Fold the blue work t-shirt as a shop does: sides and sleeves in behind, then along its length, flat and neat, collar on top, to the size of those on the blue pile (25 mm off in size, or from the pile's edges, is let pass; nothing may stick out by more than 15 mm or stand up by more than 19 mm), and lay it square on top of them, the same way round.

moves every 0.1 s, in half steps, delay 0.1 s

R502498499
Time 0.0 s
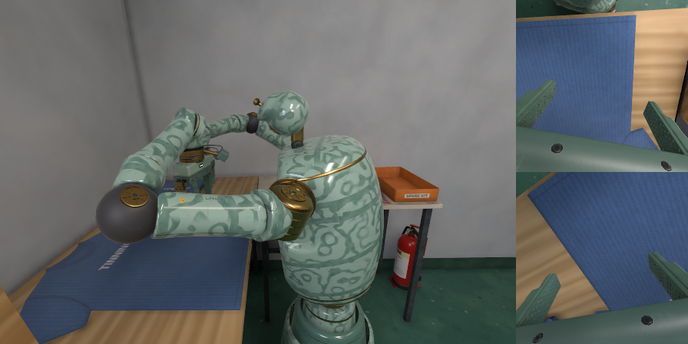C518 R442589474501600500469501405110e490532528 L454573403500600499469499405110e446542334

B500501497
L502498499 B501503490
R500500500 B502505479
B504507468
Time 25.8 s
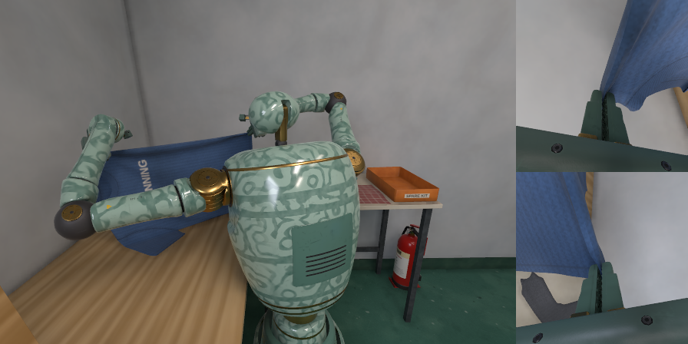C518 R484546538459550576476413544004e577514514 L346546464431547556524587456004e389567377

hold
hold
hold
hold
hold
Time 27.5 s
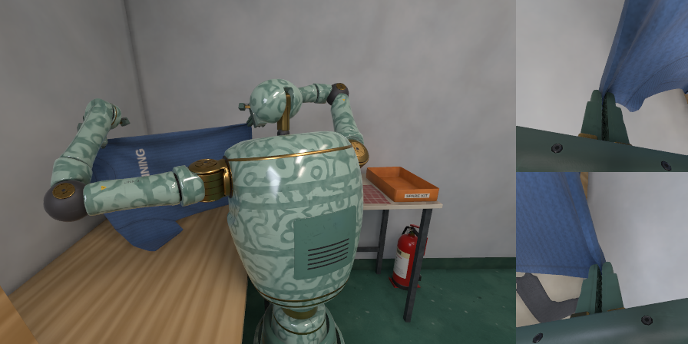C518 R485534538459550576476413544004e578504511 L346534463431547556523587456004e390551373

R502456499e502460490 L502454499e502448495
R500458500e502460490 L500456500e502448495
R500456500e502460490 L500454500e502450495
R502456499e502460490 L500456500e501452497
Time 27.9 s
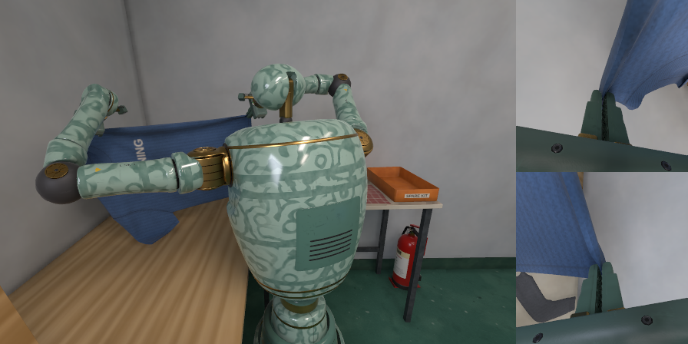C518 R485525538459550576477413544004e579496508 L346525463432547556524587457004e390540372

R502456499e502460490 L500456500e501454497
R501458502e501462493 L500456500e501454497
R501456502e501460493 L500456500e499454498
R501454502e500458491 L500452500e500452500
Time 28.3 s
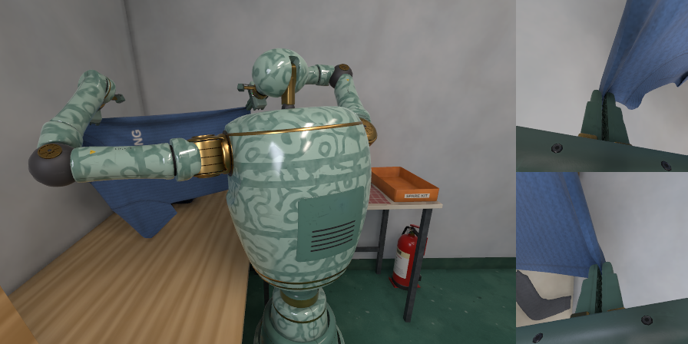C518 R485516538459550576477413544004e579487506 L346516464432547556524587456004e391530372

R502456499e500458491 L500454500499500503500e500452500
R502458499e501460493 L501458502e500454500
R501464502e500462496 L501462502e501454497
R501474502e499468498 L501472502e503454492
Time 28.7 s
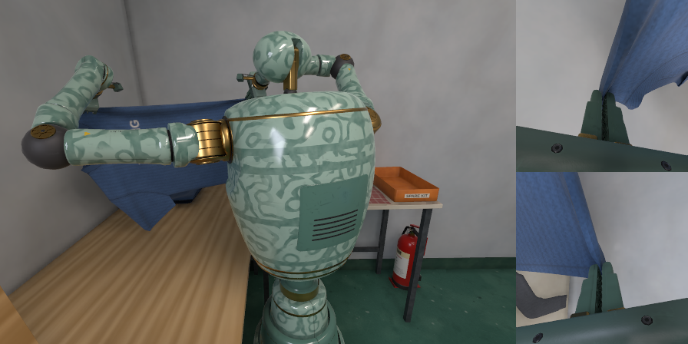C518 R484507538459550576477413544004e579479505 L346507464431547556523587456004e391520372

R501486502500500500500 L500484500e504468494
L500496500e502488499
L500498500500500500500e499502503
L500498500e501498502
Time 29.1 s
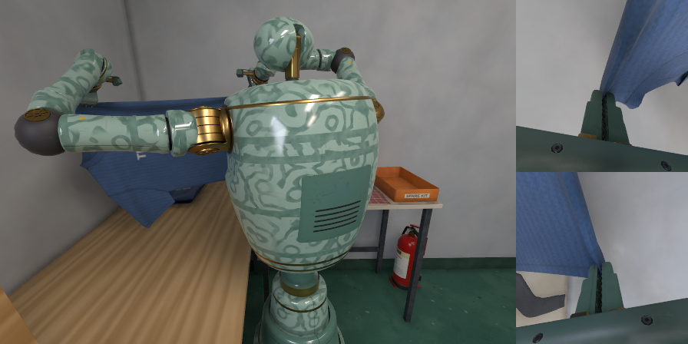C518 R484504538459550576476413544004e579475505 L346504464431547556523587456004e391514370

hold
hold
hold
hold
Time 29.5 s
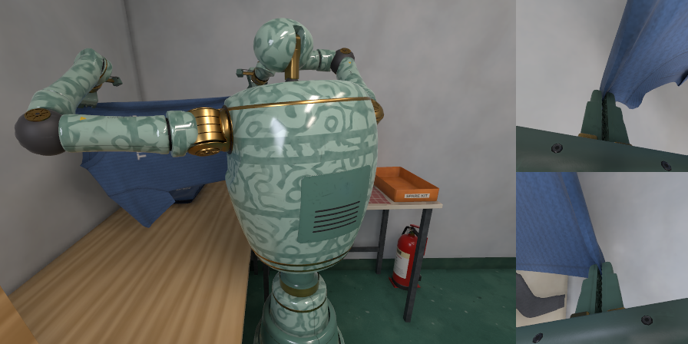C518 R484504538459550576477413544004e579475505 L346504464431547556524587456004e391514370

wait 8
B500500501
B502498507
B505495516
B508492527
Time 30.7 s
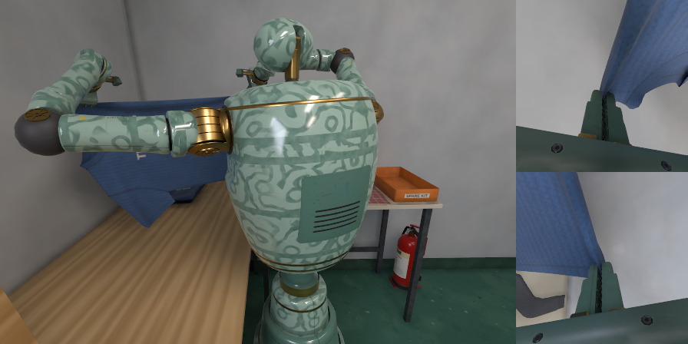C518 R484504538458550576476413544004e579475505 L346504463431547555524587456004e391514370

B511489537
B515486547
B518484556
R501500502 B520482563
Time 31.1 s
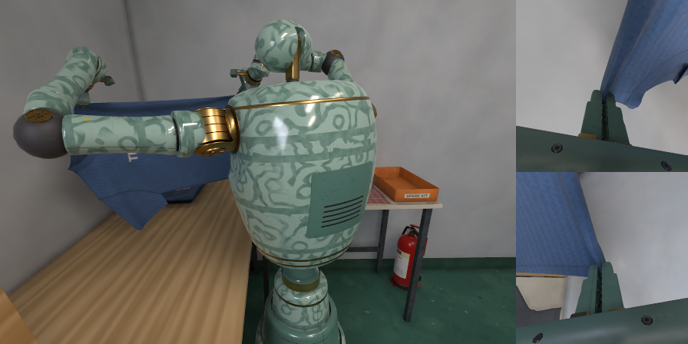C518 R473504539451550571472413541004e571475516 L344504451426547548528587459004e398514362

B521480569
B523479575
B525478580
B526477583
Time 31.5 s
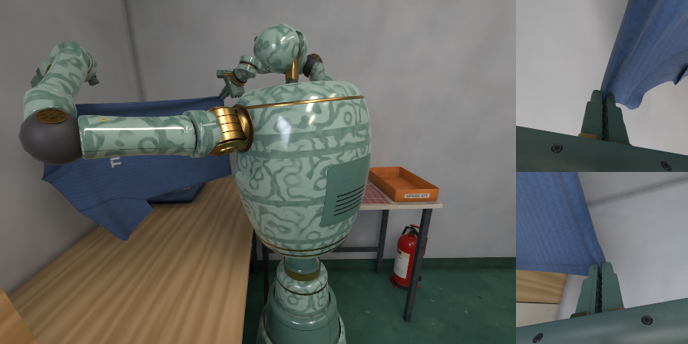C518 R452504538438550560464413535004e553475534 L343504426418547533536587465004e414514349

B527476584
B527476583
B526477582
B525478579
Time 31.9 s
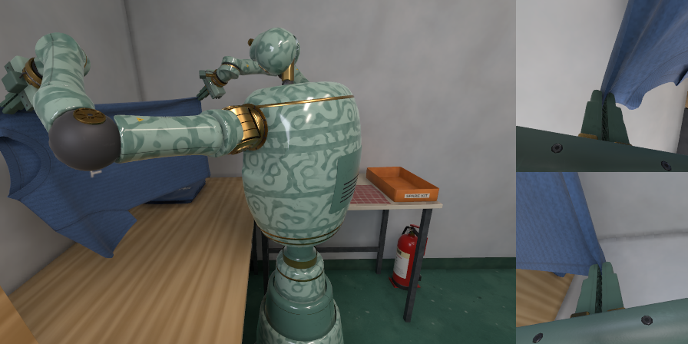C518 R428504531425550544457413525004e526475551 L348504396412547512543587475004e436514339

B523479575
B522480569
B519482562
B517484555
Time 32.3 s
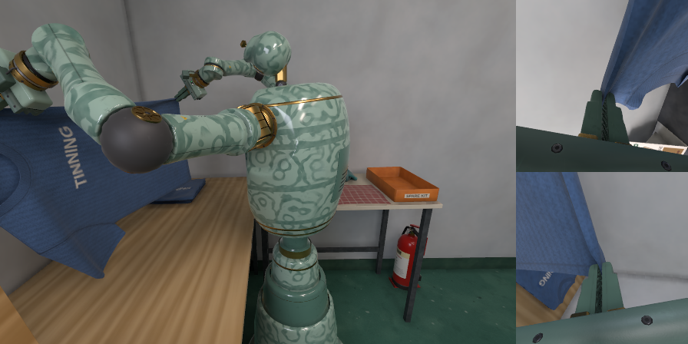C518 R408504519417550526453413515004e500475561 L360504370412547493547587485004e458514334

B514487546
B511490536
B508493526
B505495516
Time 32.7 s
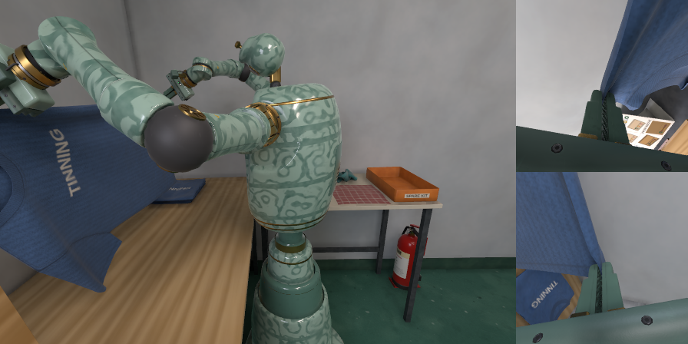C518 R396504510415550515451413509004e482475564 L370504355414547481549587491004e472514333

hold
hold
hold
hold
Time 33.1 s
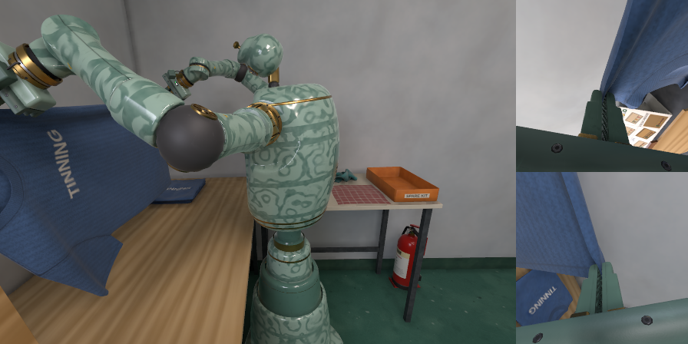C518 R394504508414550512451413507004e478475564 L372504353414547478549587493004e474514333

hold
hold
hold
hold
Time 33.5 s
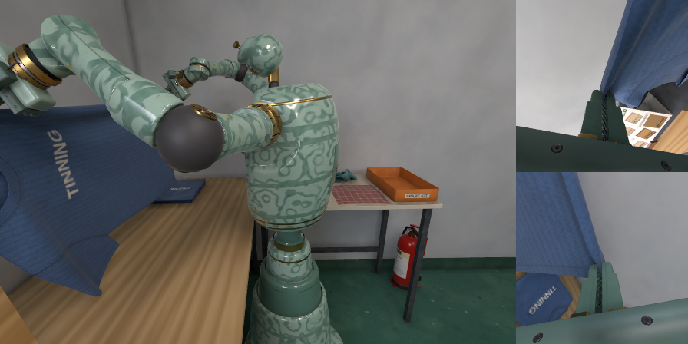C518 R394504508414550512451413507004e478475564 L372504353414547478549587493004e474514333

hold
hold
hold
hold
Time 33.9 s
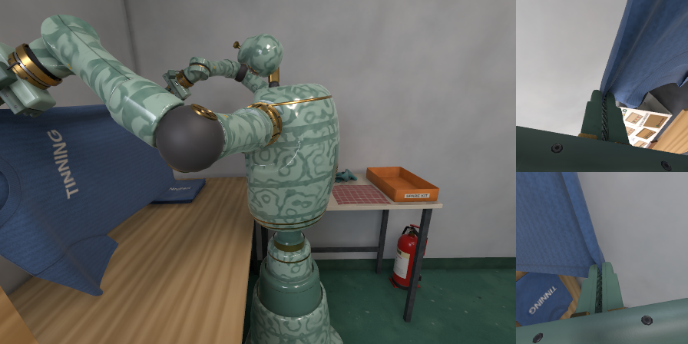C518 R394504508414550512451413507004e478475564 L372504353414547478549587493004e474514333

hold
hold
hold
hold
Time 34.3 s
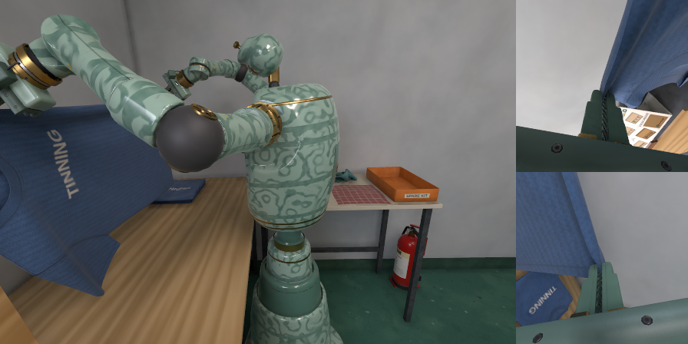C518 R394504508414550512451413507004e478475564 L372504353414547478549587493004e474514333

hold
hold
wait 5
R495498503 L497498504
R487496506 L494496505
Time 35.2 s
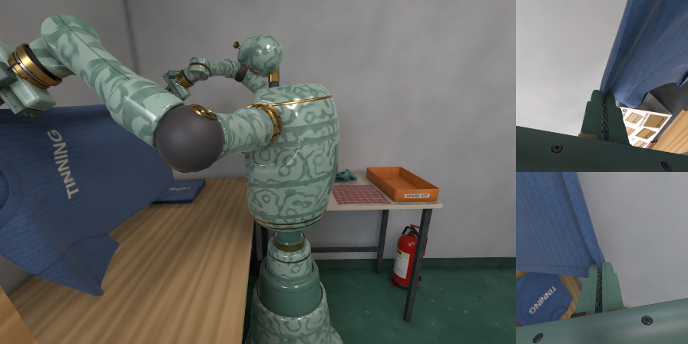C518 R394504508414550512451413507004e478475564 L372504353414547478549587493004e474514333

R475494512500498500500 L487492509500498500500
R466490517 L479490512500496500500
R455488522501496502500 L471490519501496502500
R448488526501496502500 L468490520501496502500
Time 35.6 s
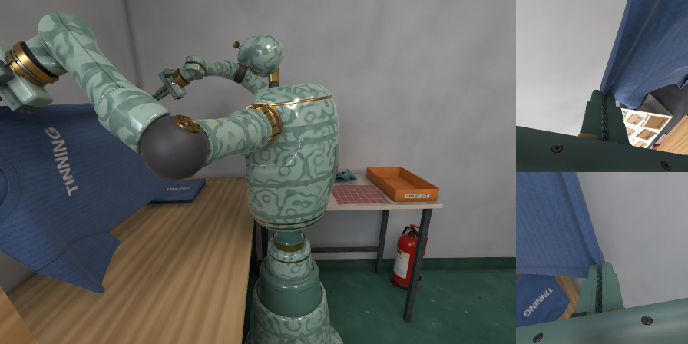C518 R388502510414550511450413507004e477476564 L368502355415547477549587494004e468517335

R444488527501496502500 L466490521501494502500e444512526
R444488526501496502500e493508499 L464492522e460490522
R445490525501496502500e482520495 L463492520499496503500e472476516
R445492525501496502500e487520497 L465494520500496500500e475474517
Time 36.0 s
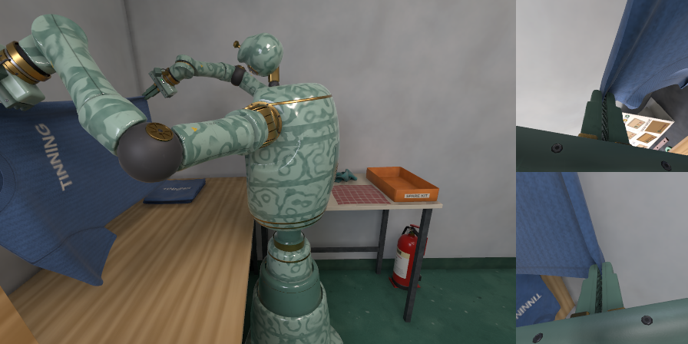C518 R376500516413549509451413505004e474479564 L361500360415546475549587495004e456520340

R442492527e477524489 L463496520500496500500e473474518
R442492527499498503500e487514491 L461496521501496502500e474474520
R443494524499496503500e475524486 L461496519500496504500e474476520
R444494523502496504500 L461496519500496504500e477482520
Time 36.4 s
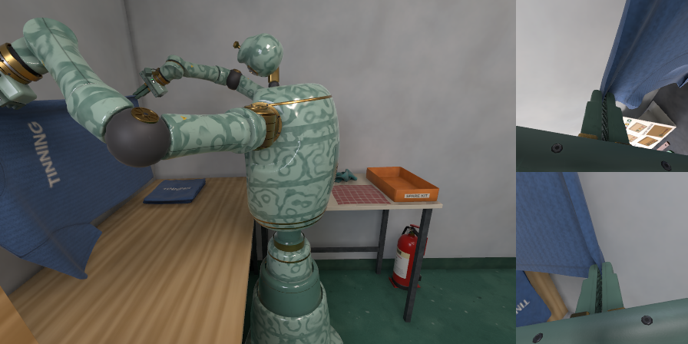C518 R364499521413549506451413504004e469483562 L353499365416546472549587496004e451514344

R444500523503498505500 L459500520500496504500e473486522
R443498524500498509500 L457500521501498506500e478482522
R442498522501498511500 L457500521500498509500e477488520
R443500524501498511500 L456502519500498509500e478488522
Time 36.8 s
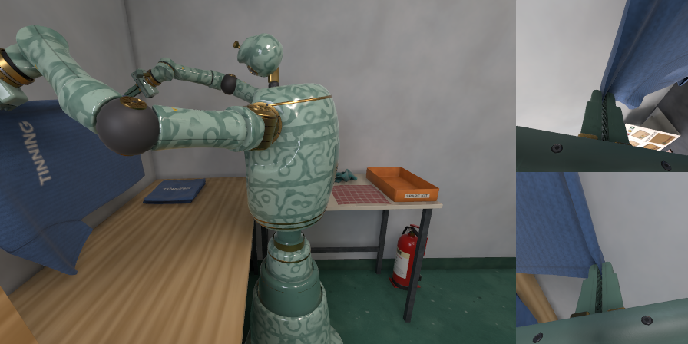C518 R352500526411546505454411503004e464489558 L344499369415543470545589497004e445510348

R442500522501498511500 L454504520500498509500e474488524
R444504521500498509500 L455504518500498509500e477488525
R449502519502498508500 L460504518502498508500e478490524
R458502514502498508500 L467504514501498506500e479494521
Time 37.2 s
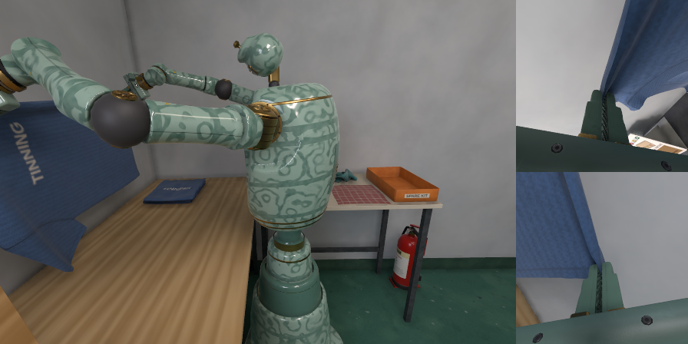C518 R340501530409541503459409502004e458494551 L334500373413538469540592498004e440508353

R470498511 L476502510500498504500e486496516
R482498509500500504500 L487502504e492494511
R497506504501500502500 L501508502
R510512502501500497500 L512512501499500498500
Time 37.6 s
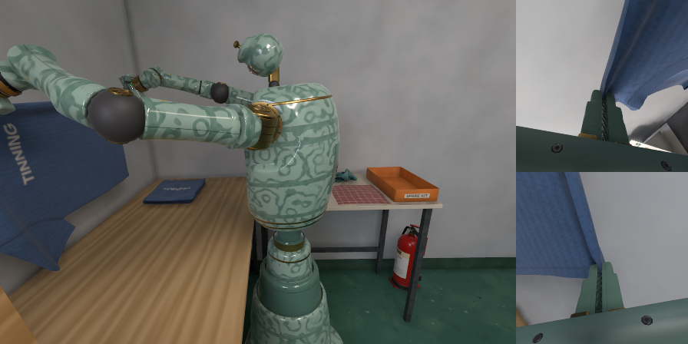C518 R334502532408538503462408501004e454498542 L329502375412536468538592499004e437507357

R525518501501500493500 L524520499499500494500
R536530500499500489500 L535530498499500489500
R544542498500500487500 L544540498500500487500
R549550500501500484500 L548548498501500484500
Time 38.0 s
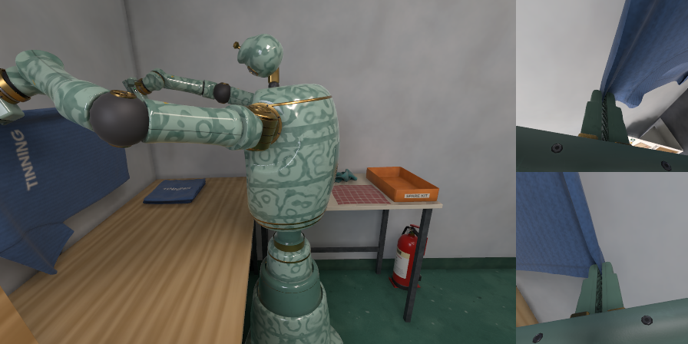C518 R339507532410543503457410501004e456498549 L334507375414540468543590498004e439508355

R551552499500500482500 L551552499500500482500
R553552498497500481500 L553552498500498482500
R555550498499500480500 L555550498500498482500
R555550499499500480500 L555550499501500479500
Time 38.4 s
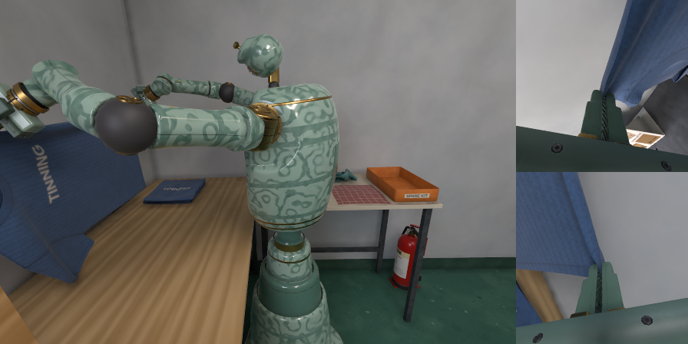C518 R349517532415553502447415502004e461498559 L345517375419550468553585498004e444510349

R555550499499500480500 L555550499501500479500
R555552499499500480500 L555550499499500480500
R557550498499500480500 L555550499500500482500
R557550498499500480500 L555548499500500482500
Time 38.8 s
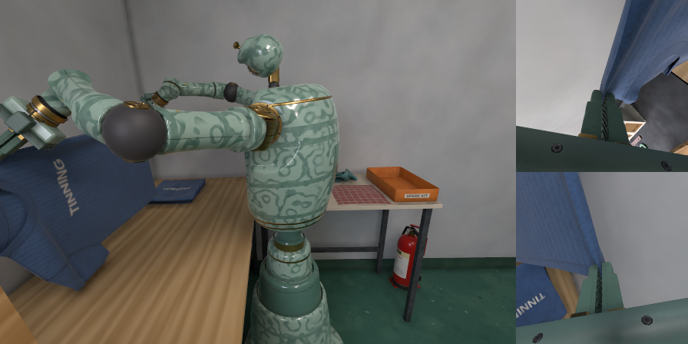C518 R360528532423564502436423502004e465498566 L356528375427560468564577498004e449512345

R556550497501500479500 L557548498501500479500
R555550499501500479500 L557550498501498479500
R555548499499500480500 L555550499499498480500
R555548499499500480500 L555548499499500480500
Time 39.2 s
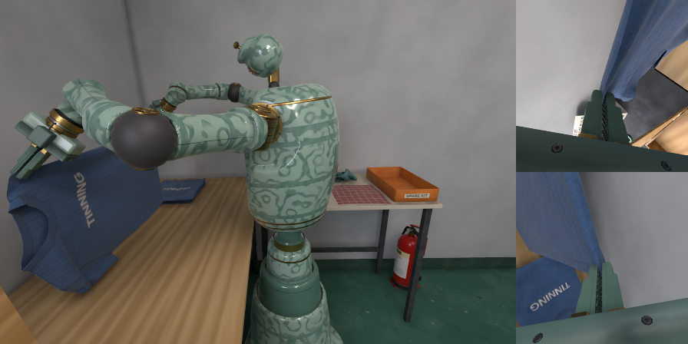C518 R372538531432573502427432502004e468498571 L367538374435569468573568498004e454515342

R555548499499500480500 L555548499499500480500
R556548497499500480500 L556548497500500482500
R555550498499500480500 L555550499500500482500
R555550498500500482500 L555550499500500482500
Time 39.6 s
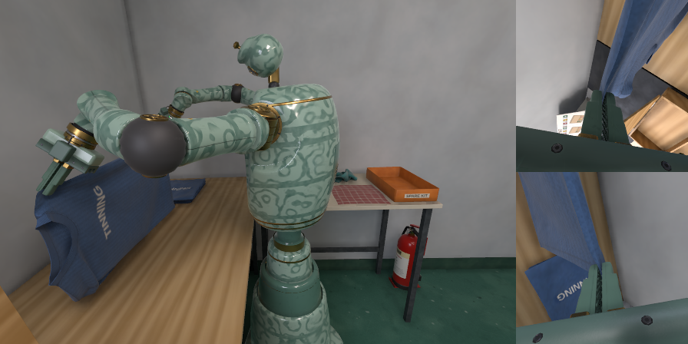C518 R383548531442582501418442502004e471499575 L378548374444576467581558497004e458517339

R554550500501500484500 L554548500500500482500
R554550500499500485500 L553548498499498485500
R555550498499500485500 L553548498499498485500
R553550498499500485500 L553550498499500485500
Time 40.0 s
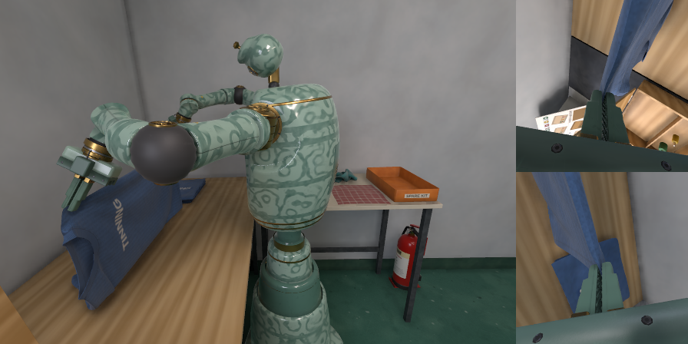C518 R394559531452588501412452502004e474501578 L389559374454582467587548498004e463519337

R553550498499500485500 L554550500499500485500
R554550500499500485500 L554548500500500487500
R554550500499500485500 L553548498502500486500
R553550498499500485500 L555550498501500484500
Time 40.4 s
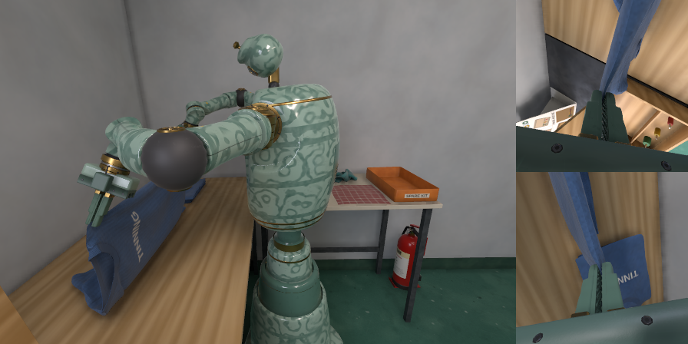C518 R405569530461592501408461503004e476505581 L400569373462586467592539497004e467521335

R553550498501500484500 L555550498499500485500
R553550498502500486500 L551548499500500487500
R547542499500500487500 L547542499500500487500
R538536499499500489500 L538534499499500489500
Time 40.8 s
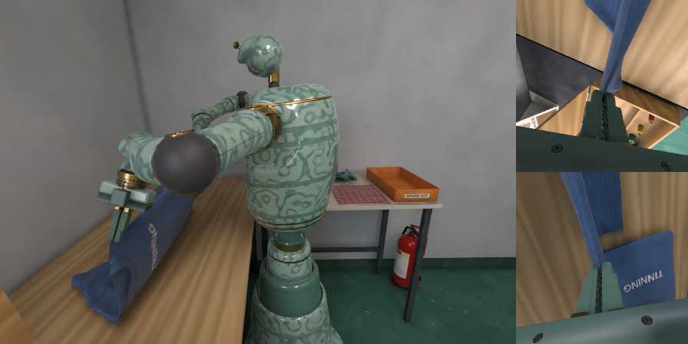C518 R416580530471596501404471502004e477508583 L411580373471590467596530497004e471523333

R527526500498502492500 L529524499498500492500
R520518499500500496500 L520518499
R511508499501500497500 L509508500501498497500
hold
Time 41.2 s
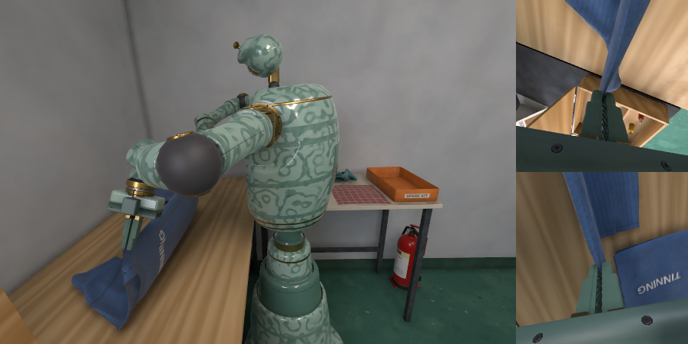C518 R421585530475597501403475503004e478511584 L416585373476591466597525497004e473523333

L500498500
hold
hold
hold
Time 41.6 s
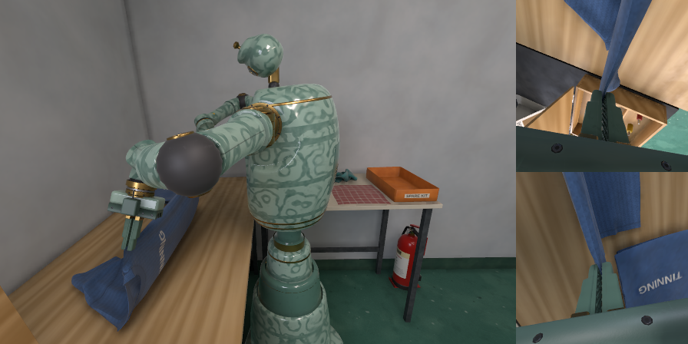C518 R421585530476597501403476503004e477511584 L416585373476591467597524498004e473523333

L502498499500502500500
hold
hold
hold
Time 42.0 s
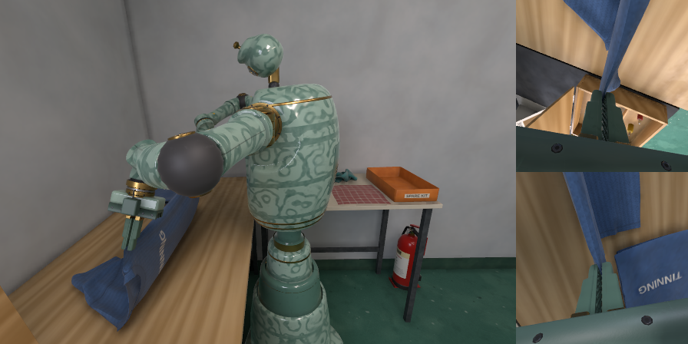C518 R421585530476597501403476503004e477511584 L417585373476591467597524497004e473523333

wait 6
R498498501 L498498501
R497498504 L496498502 B498500501
R496500504 L492500502 B497500501
R496498504 L492500502 B496500501
R493498504 L489498505 B495500502
